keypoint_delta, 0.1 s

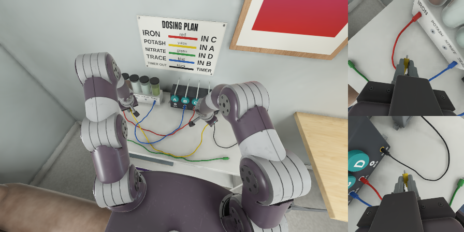R 205 672 443, 35 90 25, 58 0 -81, 13. L -266 675 539, -17 93 32, 89 0 46, 13. Base. Camera 759, 0 81 59, 100 0 0

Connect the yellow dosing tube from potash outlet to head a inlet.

R459501522496500498484501523 L494501516499499496520499512 B500500500
